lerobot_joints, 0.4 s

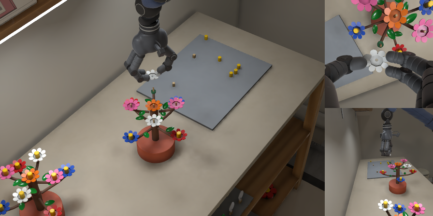R joints 123 15 -118 88 -71 32 114, 833 -17 251, 1 2 -100, 70 71 2, 32, tips 0 -33 160, 15 21 161, -15 23 161. Torso joints 550. Base. Camera 306 1153 1390, 27 -65 -71, -93 -36 -3
{"j1.pos": 123.3, "j2.pos": 15.4, "j3.pos": -118.2, "j4.pos": 87.7, "j5.pos": -71.3, "j6.pos": 32.4, "j7.pos": 114.4, "grip.pos": 21, "thumb_x.pos": 0.0, "thumb_y.pos": -32.7, "thumb_z.pos": 159.9, "index_x.pos": 15.2, "index_y.pos": 21.1, "index_z.pos": 160.7, "middle_x.pos": -15.2, "middle_y.pos": 23.0, "middle_z.pos": 161.4, "t1.pos": 550.2, "forward.pos": 0.0, "left.pos": 0.0, "turn_left.pos": 0.0}

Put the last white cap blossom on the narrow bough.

{"j1.pos": 122.7, "j2.pos": 14.9, "j3.pos": -118.0, "j4.pos": 87.1, "j5.pos": -70.9, "j6.pos": 31.7, "j7.pos": 114.7, "grip.pos": 11, "thumb_x.pos": 0.0, "thumb_y.pos": -27.6, "thumb_z.pos": 157.6, "index_x.pos": 15.2, "index_y.pos": 18.5, "index_z.pos": 158.8, "middle_x.pos": -15.2, "middle_y.pos": 18.3, "middle_z.pos": 159.4, "t1.pos": 550.3, "forward.pos": 0.0, "left.pos": 0.0, "turn_left.pos": 0.0}
